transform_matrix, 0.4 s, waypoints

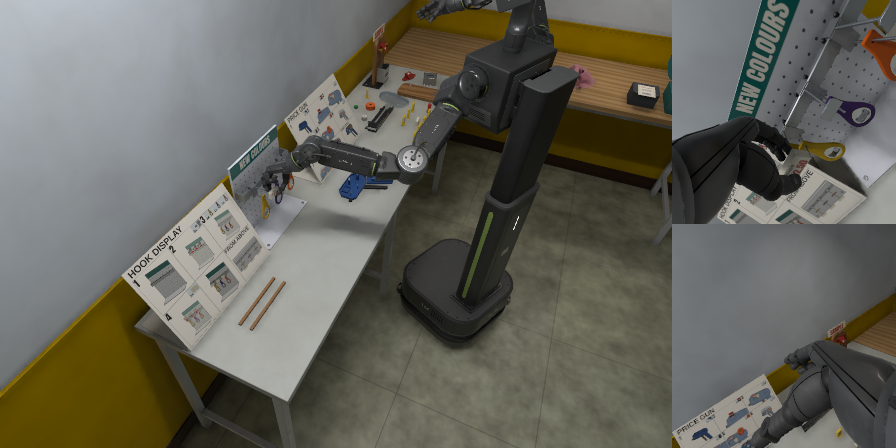R 432 -7 554, 28 79 -54, 93 -37 -7, 81, tips 13 -10 103, 18 89 104, 3 90 105, -11 90 102, -24 88 86. L 293 788 238, -8 42 -90, -90 -41 -11, 24, tips 13 -22 104, 21 -57 106, 6 -59 105, -9 -35 49, -18 -34 44. Base. Camera -675 1319 1154, 55 -45 -70, -63 -77 0
right matrix: 0.261 0.925 0.276 0.432 0.482 -0.372 0.793 -0.007 0.836 -0.074 -0.543 0.554; gripper: 0.081; thumb: 0.013 -0.010 0.103; index: 0.018 0.089 0.104; middle: 0.003 0.090 0.105; ring: -0.011 0.090 0.102; little: -0.024 0.088 0.086
left matrix: 0.421 -0.904 -0.080 0.293 -0.807 -0.413 0.422 0.788 -0.414 -0.113 -0.903 0.238; gripper: 0.024; thumb: 0.013 -0.022 0.104; index: 0.021 -0.057 0.106; middle: 0.006 -0.059 0.105; ring: -0.009 -0.035 0.049; little: -0.018 -0.034 0.044
base: 0.000 0.000 0.000

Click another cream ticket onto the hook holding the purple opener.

right matrix: 0.261 0.925 0.276 0.431 0.481 -0.372 0.794 -0.008 0.837 -0.074 -0.542 0.554
left matrix: 0.421 -0.904 -0.080 0.293 -0.801 -0.411 0.434 0.788 -0.425 -0.118 -0.897 0.240; gripper: 0.034; thumb: 0.013 -0.016 0.105; index: 0.020 -0.062 0.105; middle: 0.005 -0.063 0.105; ring: -0.009 -0.035 0.054; little: -0.018 -0.033 0.048
